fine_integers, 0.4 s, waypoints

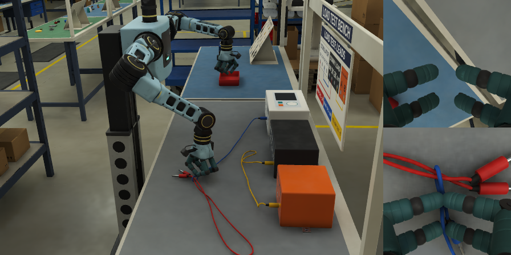R 288 -438 9, -7 -8 -99, -74 67 0, 0, tips 19 -10 108, 19 3 109, -19 5 107, -19 -12 108. L 355 403 141, 0 0 -100, -63 -77 0, 16, tips 19 16 109, 19 -16 109, -19 -16 109, -19 16 109. Base. Camera 431 -1755 776, -12 91 -40, 99 11 -4
28815,-43790,939,12345,-27862,626,0,1857,-991,10849,1857,264,10884,-1857,537,10709,-1857,-1173,10806,35505,40321,14055,29574,-10575,-36,1562,1857,1574,10895,1857,-1608,10928,-1857,-1626,10896,-1857,1588,10906,0,0,0

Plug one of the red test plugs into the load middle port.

30778,-45271,251,12333,-27858,680,0,1857,-630,10596,1857,-150,10578,-1857,328,10590,-1857,-857,10585,35528,40325,14037,29565,-10571,-38,1560,1857,1500,10843,1857,-1549,10887,-1857,-1669,10944,-1857,1581,10912,0,0,0
